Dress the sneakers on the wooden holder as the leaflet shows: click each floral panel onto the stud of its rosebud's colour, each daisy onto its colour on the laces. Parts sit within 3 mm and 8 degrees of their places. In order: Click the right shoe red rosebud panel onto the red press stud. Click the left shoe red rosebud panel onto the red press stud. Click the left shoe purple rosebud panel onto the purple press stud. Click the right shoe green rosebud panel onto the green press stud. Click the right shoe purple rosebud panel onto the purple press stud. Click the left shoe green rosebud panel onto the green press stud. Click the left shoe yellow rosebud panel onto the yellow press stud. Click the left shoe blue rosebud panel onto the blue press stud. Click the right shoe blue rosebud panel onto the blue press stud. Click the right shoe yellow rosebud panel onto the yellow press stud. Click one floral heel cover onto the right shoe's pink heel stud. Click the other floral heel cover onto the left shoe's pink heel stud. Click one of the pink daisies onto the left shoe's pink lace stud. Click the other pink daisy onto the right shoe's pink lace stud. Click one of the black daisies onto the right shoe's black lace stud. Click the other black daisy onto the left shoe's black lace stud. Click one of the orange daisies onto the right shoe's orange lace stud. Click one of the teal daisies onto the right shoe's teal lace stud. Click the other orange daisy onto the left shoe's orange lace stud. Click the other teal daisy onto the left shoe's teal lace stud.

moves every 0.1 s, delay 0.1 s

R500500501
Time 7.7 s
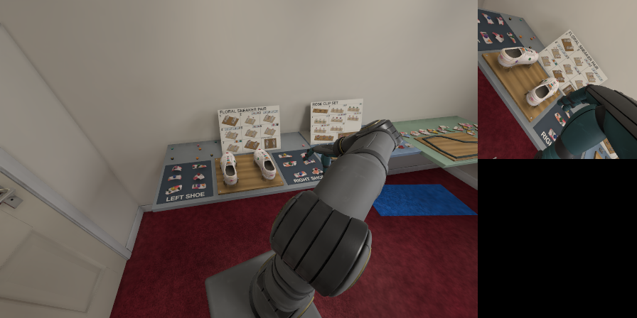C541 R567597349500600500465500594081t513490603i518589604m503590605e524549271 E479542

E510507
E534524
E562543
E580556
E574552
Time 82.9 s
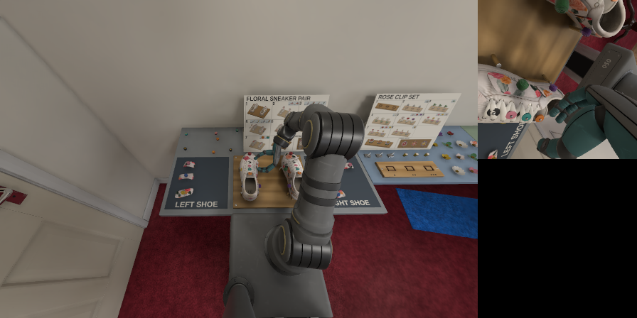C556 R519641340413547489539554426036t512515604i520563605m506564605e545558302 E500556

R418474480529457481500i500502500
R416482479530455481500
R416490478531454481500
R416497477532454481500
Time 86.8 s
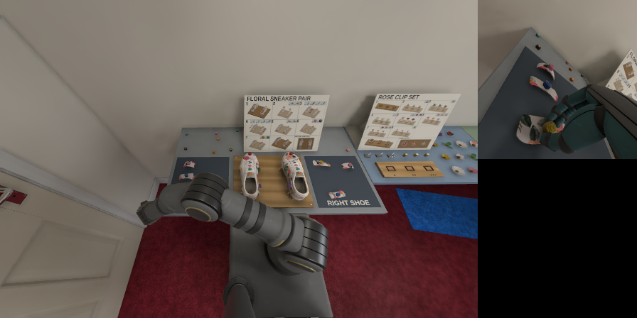C556 R435678323507598520535479591014t512525605i520551606m506553605e483585283 E500556

Ri500499499m500497500
Rt501508498i499495499m500498499
Rt501514496i499493498m500497498
hold
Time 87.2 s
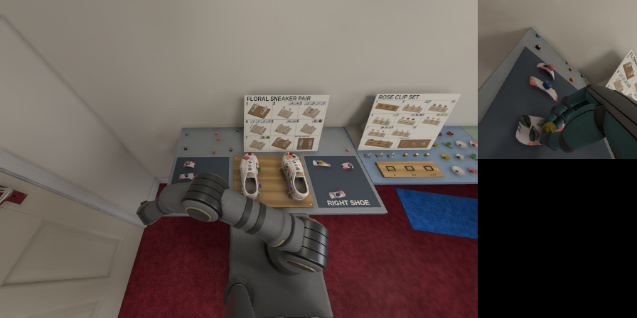C556 R435678323507598520535479591012t512525605i520550606m506551606e483585283 E500556

Ri499493497m499495497
Rm499494498
hold
Rt502512496i498493498
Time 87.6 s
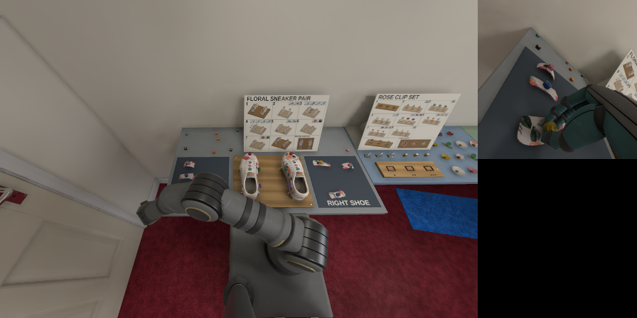C556 R435678323507598520535479591011t512527605i521549605m505551605e483585283 E500556

Rt502513496
R500499501m500494497
hold
R500499500
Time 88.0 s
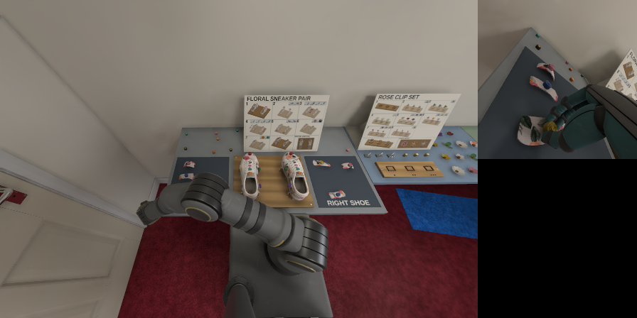C556 R435678323507598520535479591010t512527605i520549606m505551605e483585283 E500556

Rt502514496i498492497
hold
hold
R501489499498498496500
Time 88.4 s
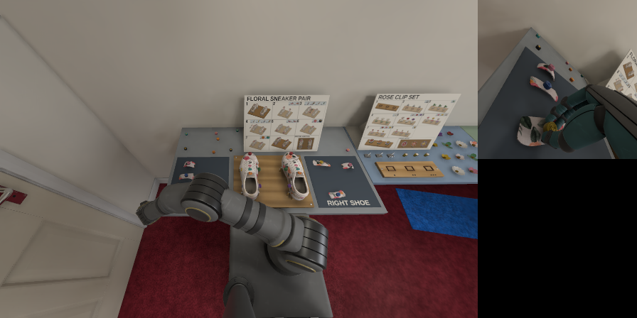C556 R434678323507598520535479591010t512527605i520549606m505551605e483585283 E500556

R504478499495496492500
R515472504491492486500
R528474511488488480500
R541479517483483474500t503515495m500494497
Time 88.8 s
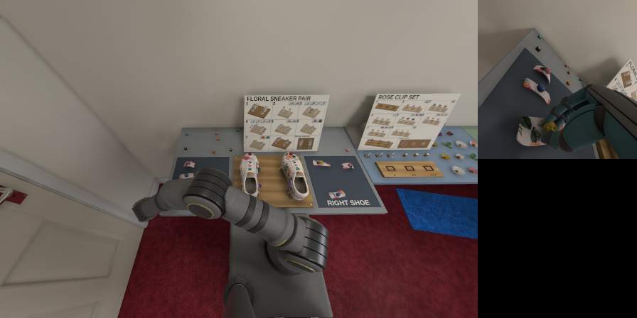C556 R439671323519597513525482595010t512527605i520549606m505551605e487580284 E500556

R548481521479479469500t503516495i499492497m500493497
R550482523475477467500
R549483523473475468500e526486525
R548484522472475469500
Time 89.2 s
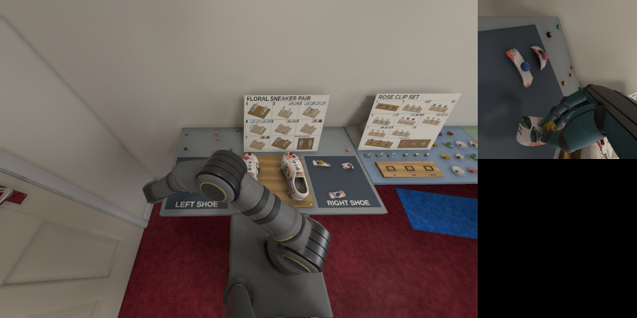C556 R456664330551586498497504600010t512527605i521549606m505550605e495572291 E500556

R548484521471474471500
R548484520470473473500
R549484520469472475500
R553484521468472477500
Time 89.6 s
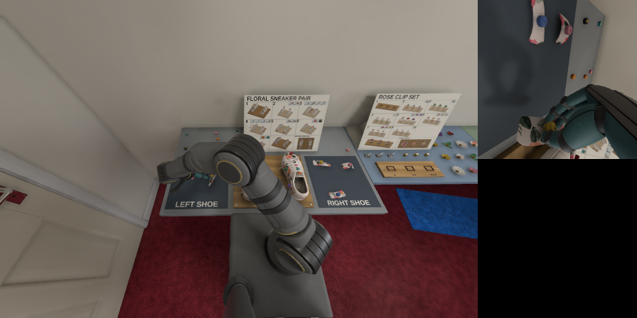C556 R472658336577563492474542587010t512527605i521549606m505550605e504568298 E500556

R555485521469472480500
R551491518473476484500
R542500514479481488500
R529511509485487492500
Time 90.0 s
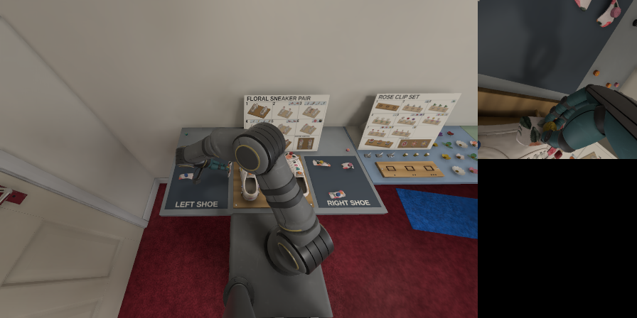C556 R490654343590544500464573559010t512527605i521549606m505550605e513565302 E500556

R519516505490491495500
R510514502494495497500
hold
R502502500
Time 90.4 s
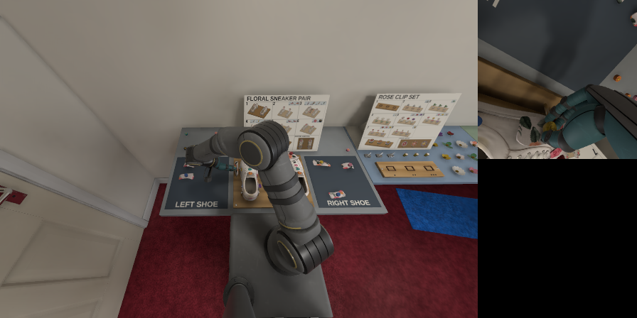C556 R495659344592540503464579549010t512527605i521549606m505550605e514566304 E500556

hold
hold
R507502501503503502500
R512504502506505502500
R514504502506505502500
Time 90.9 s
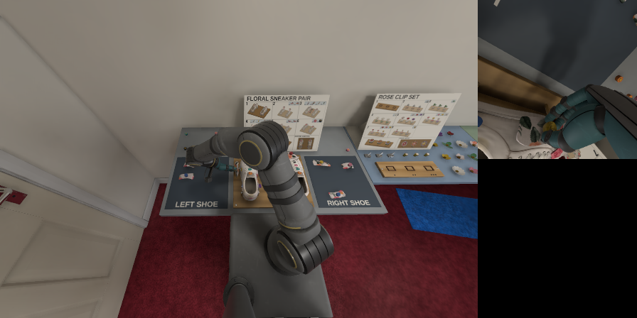C556 R495659344592540503464579550010t512527605i521549606m505550605e514566304 E500556

R512503501
R510503501
R509503501
R509503501
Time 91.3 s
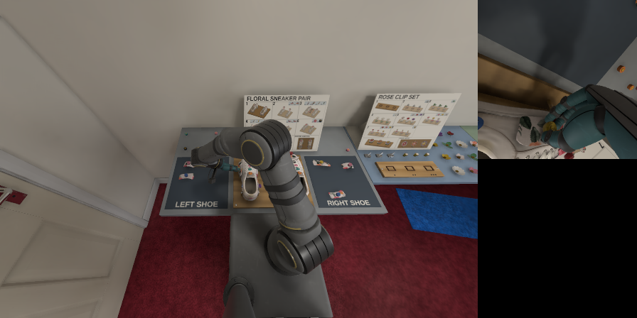C556 R499661345591541501465576555010t512527605i521549606m505550605e515565304 E500556

R508503500
R508503500
R510504500
R512504501
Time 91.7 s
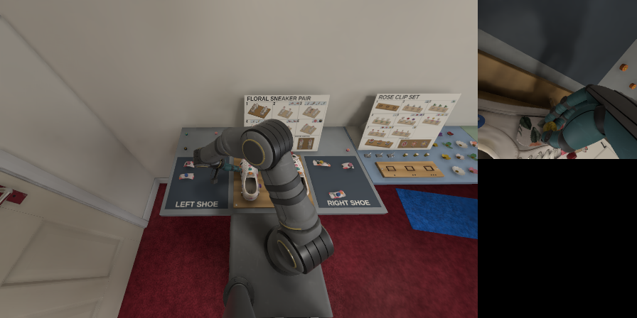C556 R501661345591541501465576555010t512527605i521548605m505551605e516565304 E500556

R513504501
R512504501
R511504501
R507502501
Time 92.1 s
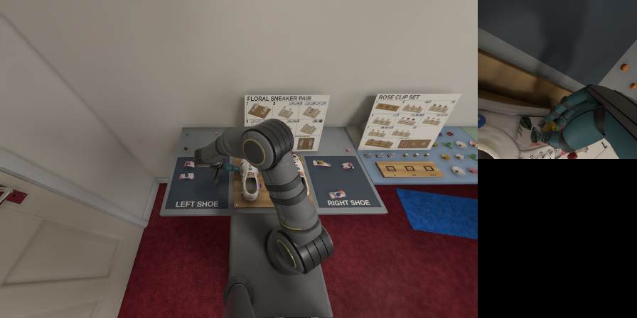C556 R501661345591541501465576555010t512527605i521548605m505550605e516565304 E500556

R503500501
R499498500
R497497500
R496498500
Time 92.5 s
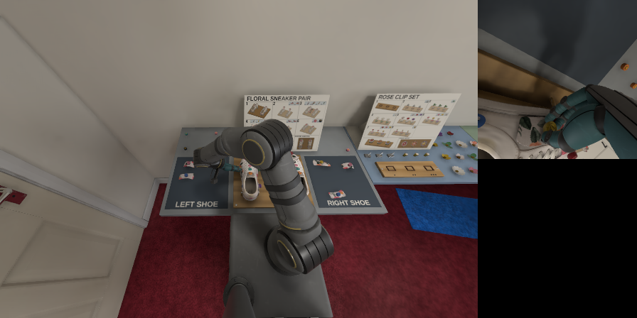C556 R500661344591541501465576555010t512527605i521549605m505551605e515565303 E500556

R497498500
Rt501515495i497491497
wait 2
R497498500t501508498i499495499m500496499
R494496501501500501500t501500500i501500500m500499500
R486491501503503503500t500499500i501501500m500501500
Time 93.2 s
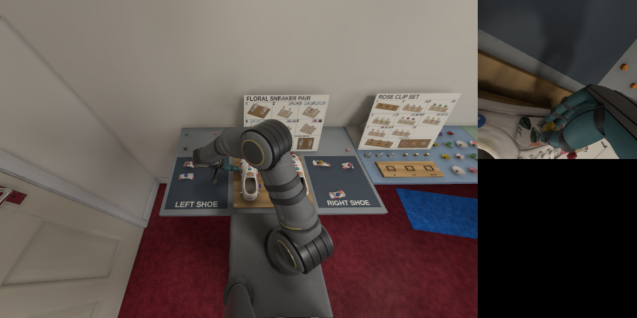C556 R500661344591541501465576555011t512527605i520550606m506551606e515565303 E500556

R476486501506507506500t500498500i500501499m500501499
R464487501511514510500i500502499m500503499e493503499
R455492502515520515500t500493500i499508500m500508500
R447499503520528521500t500489500i499513500m500512500
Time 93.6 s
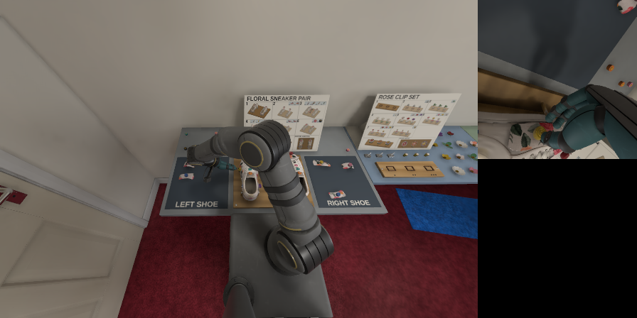C556 R491657345587548496466568565015t512525605i521551605m506553605e513566303 E500556

R442504503523534525500t500487499i499514500m500513500
R441507502524537528500
R443507503524538530500m500504500
R444507502522539531500t500498500
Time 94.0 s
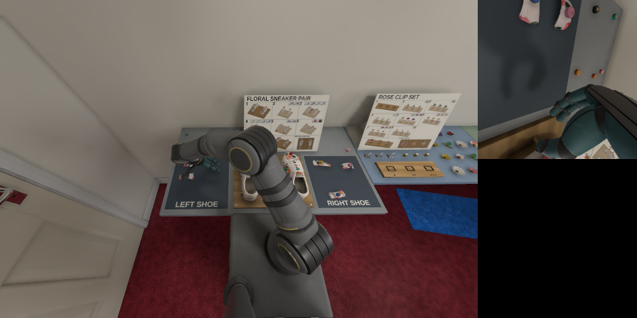C556 R471660345565573481481540590041t512513604i520566605m506566605e505570302 E500556

R444508502521540532500
R440509502518540533500
R439510501517538532500
R446511500513531527500
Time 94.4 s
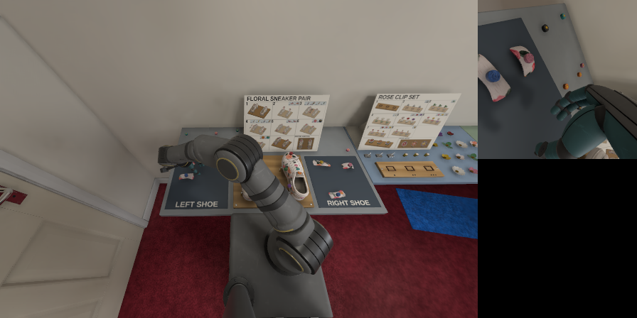C556 R450663346524595480516516597043t512512604i520567605m506567605e498576299 E500556

R459513499509523520500
R475514499505515513500
R488514499503509508500
hold
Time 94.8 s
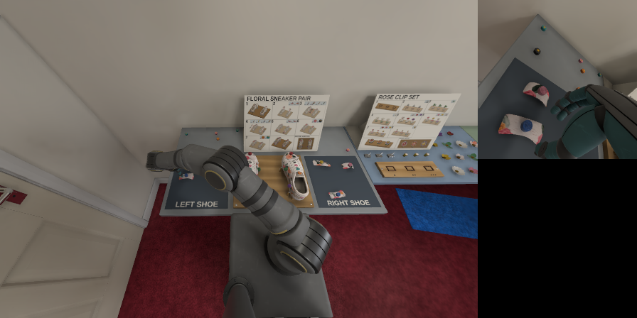C556 R435668346498599487538512592042t512512604i520567605m506567605e493582298 E500556

R500505499
R501501500
hold
hold
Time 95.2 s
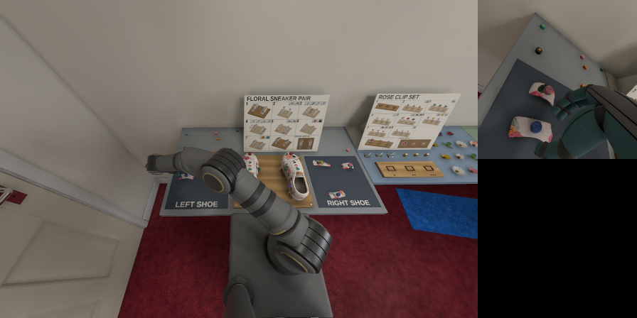C556 R434670345495599489540512591042t512512604i520567605m506567605e492583298 E500556

R500506503t500503500i500497500m500497500
R500512506t500506500i500495500m500495500
R499519507i500495500
R500521506t500505500i500495500m500495500
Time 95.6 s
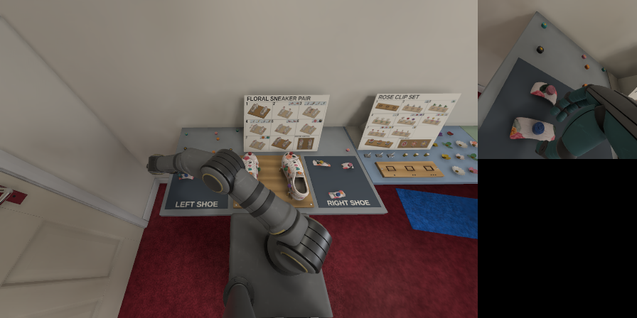C556 R434673347495599488540512591034t512516604i520563605m506563605e491586299 E500556

R500519503500499500500t500504500i500495500m500495500
R500515501t500504500i500495500m500495500
Rt500504500i500494500m500495500
Rt500504500i500494500m500495500
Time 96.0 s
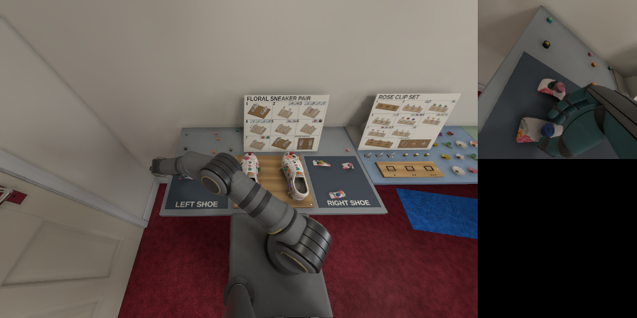C556 R434679347496599488539512591024t512520605i520557606m506557605e490590299 E500556

R501500500t500504500i500494500m500495500
Rt500505500i500494500m500495500
Ri500494500m500495500
Rt500505500i500494500m500495500
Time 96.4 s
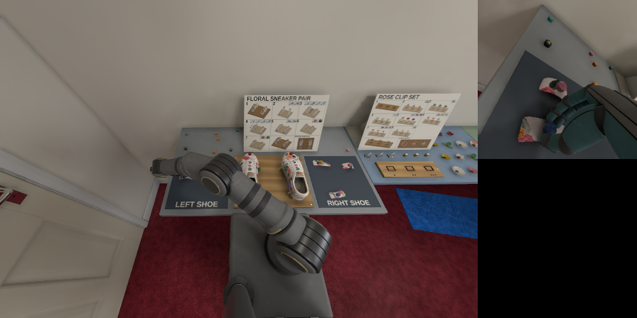C556 R434679347496599488539512591015t513524605i520551606m506552605e490590299 E500556

Rt500500499m500495500
Rt500506499i499497499m500498499
Rt501511497i499496498m499497498
Rt502517495i499495497m499496497
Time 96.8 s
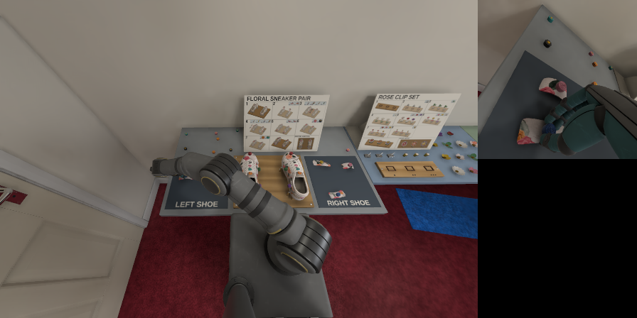C556 R434679347496599488539512591012t512524605i520548606m506550605e490590299 E500556

Rm499495497
R501498500i498493497m500493497
R502489501498497497500t501514496
R505480501497494493500i498492498
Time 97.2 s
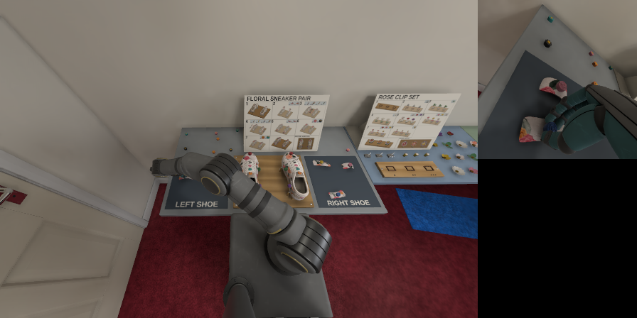C556 R434679347497599488539512591010t513526604i520548605m505550605e490590299 E500556

R512475499495490489500
R522477494494486484500e510484503
R536481487490478477500
R547484481485472470500
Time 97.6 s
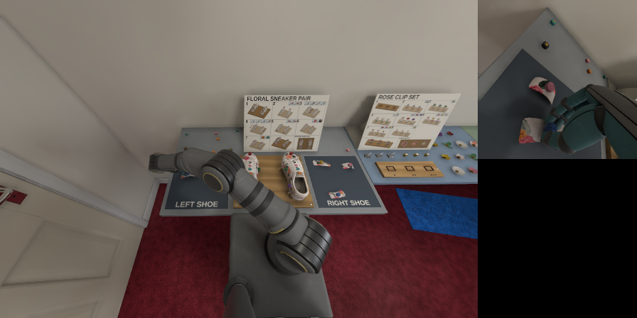C556 R441671346515597482526513596010t513526604i520548606m505550605e493585300 E500556

R552486478481467465500
R553487477478466463500
R550488477476466463500
R550489477474468464500
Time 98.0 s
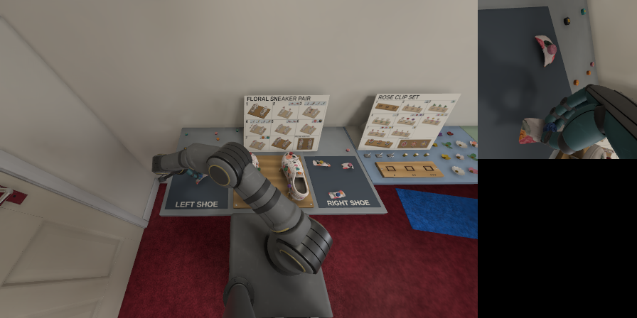C556 R459666338560577477497531595010t513526604i520548606m505550605e496579300 E500556

R551489477472469464500
R552489476470470465500
R556489475469471465500
R559490474469473467500
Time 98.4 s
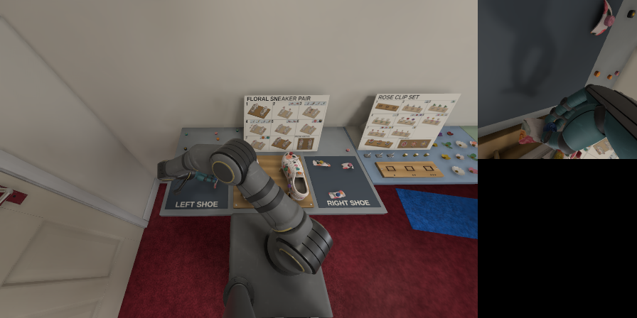C556 R477661330591538485485564576010t513526604i520548606m505550605e499576300 E500556

R552496478473479473500
R541503483480485480500e507500506
R527512491487491487500
R518516495491494492500
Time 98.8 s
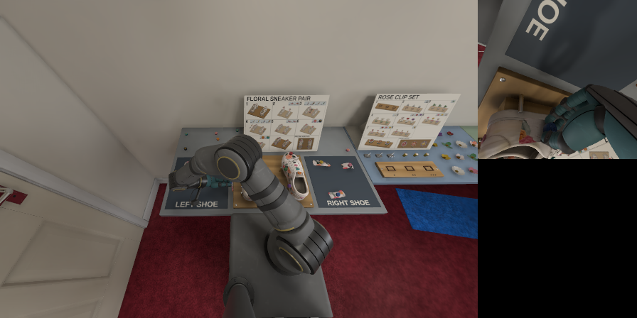C556 R492660324599511500491584554010t513526604i520548606m505550605e501575302 E500556

R510512498
R505506499497499498500
R502502500
hold
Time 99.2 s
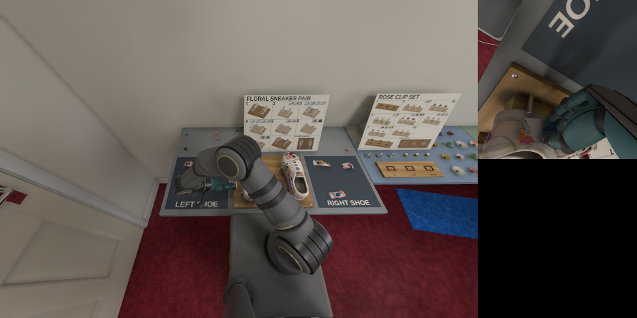C556 R495663324600507502493587549010t513526604i520548606m505550605e501577303 E500556

hold
R507499501502501503500
R513499501504501505500
R515499501504501505500
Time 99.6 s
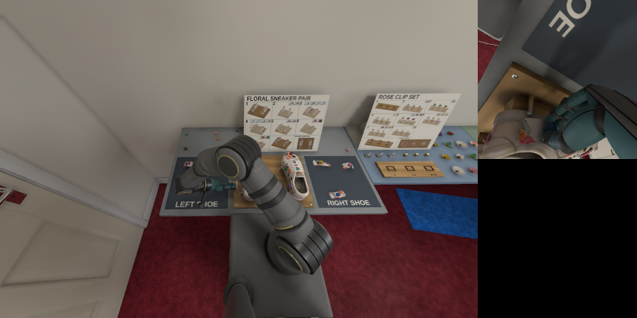C556 R496663324600509501492586551010t513526604i520548606m505550605e502575303 E500556

R513500501
R510500501
R510501501
R510500500
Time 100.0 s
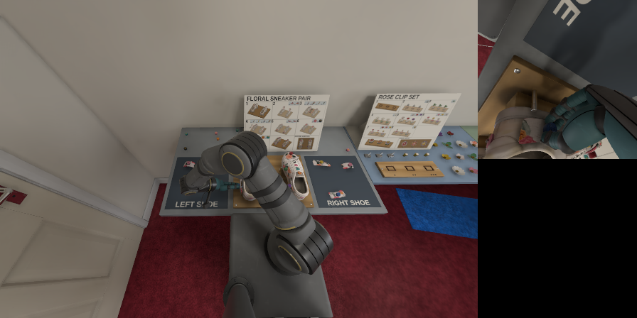C556 R500664324599511501490584553010t513526604i520548606m505550605e504573303 E500556

R509500500
R509500500
R511500500
R513500501
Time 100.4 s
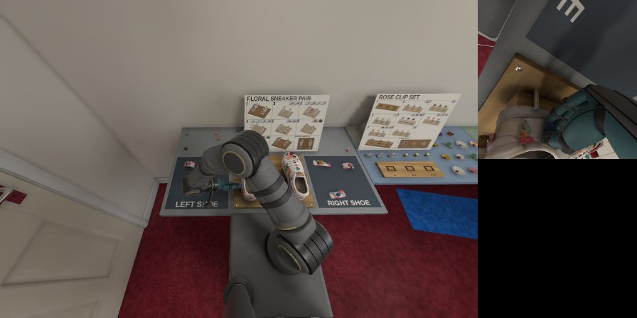C556 R502664324599511501490584553010t512526604i520548606m505550605e505572303 E500556

R514500501
hold
R512500501
R508500501
R503500500
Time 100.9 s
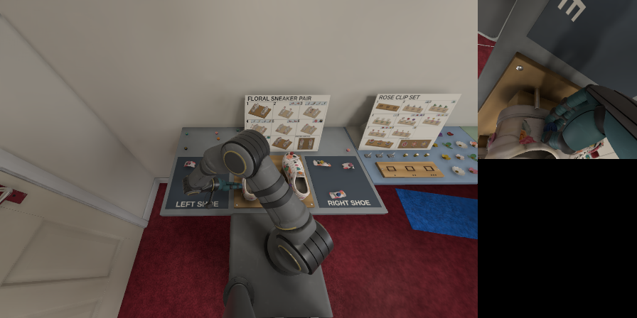C556 R502664324599511501489584553010t512526604i520547606m505550605e506572303 E500556

R499499500
R496499500
R496499500
hold
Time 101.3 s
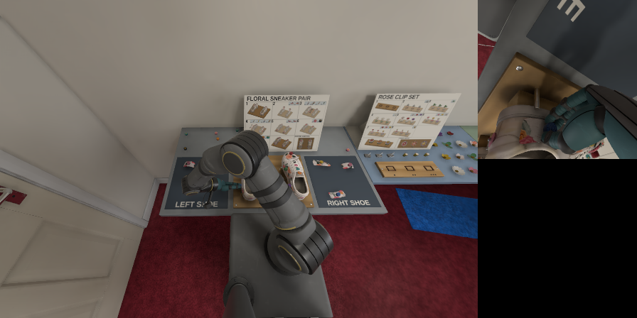C556 R501664324599511501490585552010t512526604i520548606m506551605e504573302 E500556

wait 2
R496499501t501507498i499496498m500496498
R494498501t500501500i500499500m500499500
R490492501501503501500t500499500i500501500m500501500
R488483501503506503500t500498500i500501500m500502500
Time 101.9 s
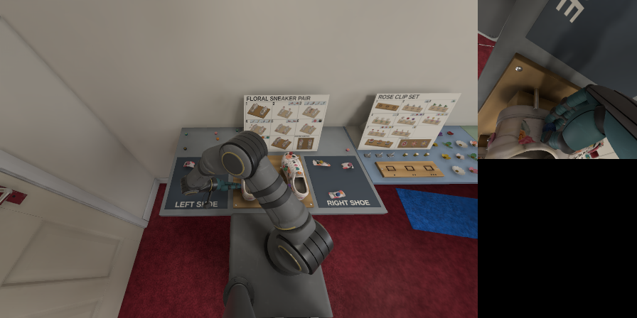C556 R500663324599511501490585552012t513525605i521549606m506551606e503573302 E500556

R496465501507514505500i499501499m500502499
R509448502511522506500t500496500i500504500m500503500
R529436503516532508500t500492500i500512500m500508500
R546432504520540509500t500487500i500516500m500513500
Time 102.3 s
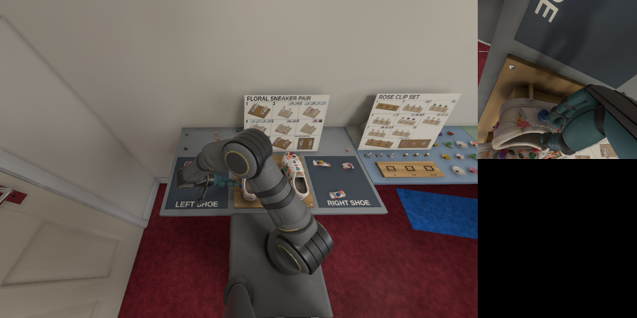C556 R499652324597517485495579561017t513523605i520552606m506554605e510564298 E500556

R562438504523547509500
R572447504525551507500t500494500
R577459503526553505500
R579469502526554503500
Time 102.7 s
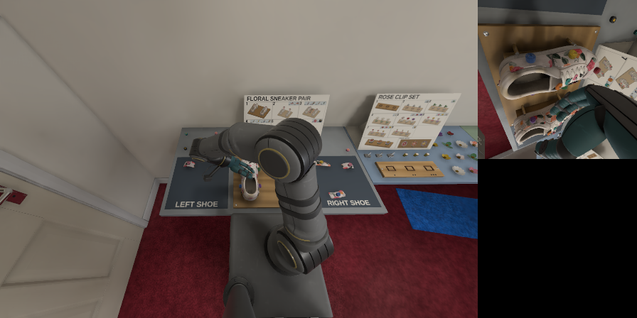C556 R518632324575536445525561575041t513512605i520566606m506566605e527550286 E500556

R579477501526554501500
R579483501526555499500
R578489500525555497500
R577493499525555495500
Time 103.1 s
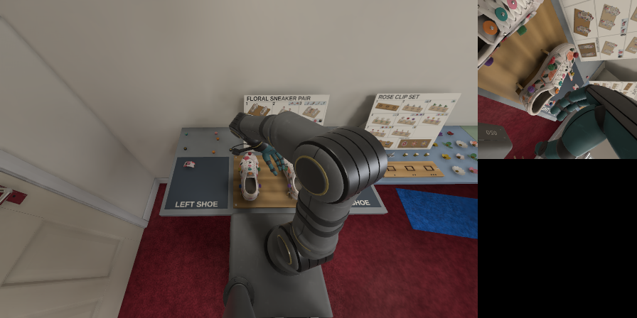C556 R543625323531558425569540560042t513512605i520566606m506567605e537546277 E500556

R576498498524555492500
R576502497522555491500
R575507496521556489500
R574511496520556488500
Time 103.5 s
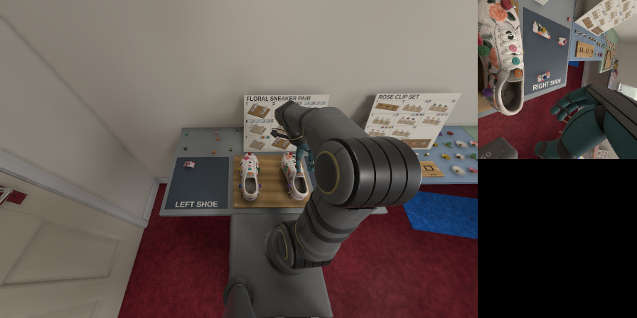C556 R566625323490577437596523513042t513512605i520566606m506567605e542546278 E500556

R573516495518556486500
R572522495517556485500
R571531495515556484500
R568540495514556484500
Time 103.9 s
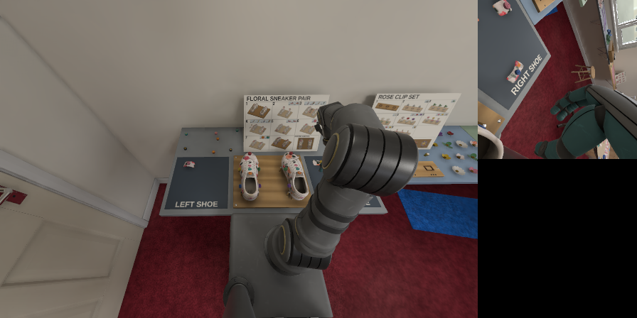C556 R590631322471591469588512454042t513512605i520566606m506567605e547549287 E500556

R563552496513555483500
R556562496511553483500
R544568497508548485500e535539540
R533568498506541487500
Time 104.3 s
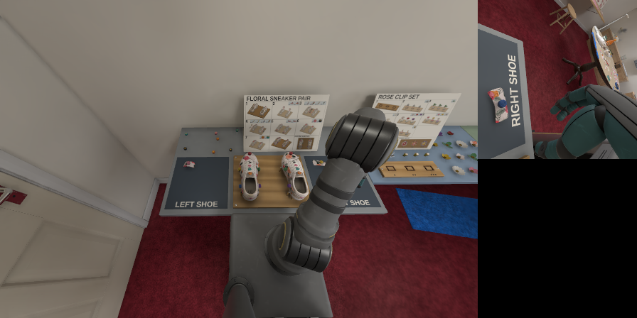C556 R610649322479598500545509411042t513512605i520566606m506567605e558560302 E500556

R520560499505531490500
R511548500503521493500
R505529500502512496500
hold
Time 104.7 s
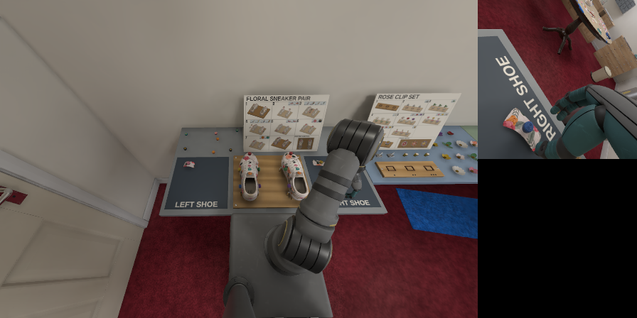C556 R618668322491599510512511401042t513512605i520566606m506567605e565571309 E500556

hold
hold
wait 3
R499500500
hold
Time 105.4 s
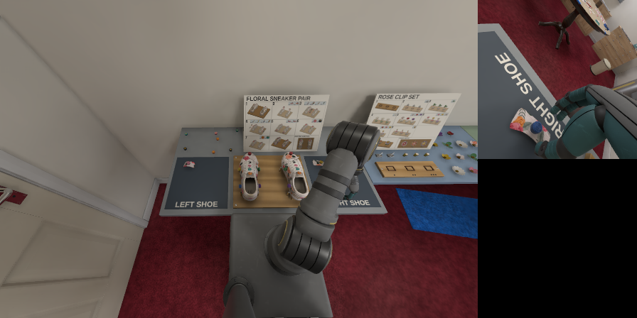C556 R618670322493599511510511401042t513512605i520566606m506567605e565571309 E500556

hold
hold
R501506498500498499500t500504500i500497500m500497500
R503513497500496499500t500506500i500495500m500495500
R503519496500495499500t500506500i500494500m500495500
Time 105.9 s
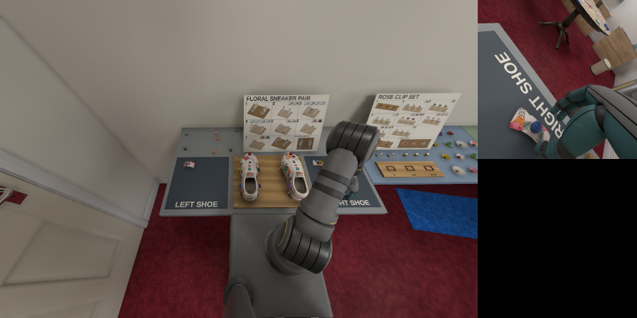C556 R618671322493599511511511401039t513514605i520565606m506565605e565571310 E500556

R503521497500496500500t500505500i500494500m500495500
R502519498500497500500t500505500i500493500m500495500
R501515500t500505500i500493500m500495500
R500509501t500505500i500493500m500495500
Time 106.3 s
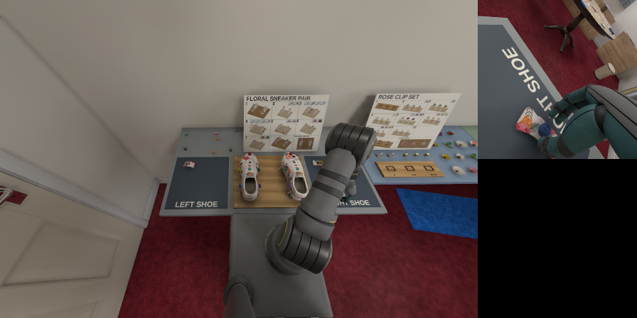C556 R619678321493599510515511402026t513520605i520558606m506559605e567575312 E500556

Rt500505500i500493500m500495500
Rt500505500i500493500m500495500
Rt500505500i500493500m500494500
Rt500502499i500497499m500499499
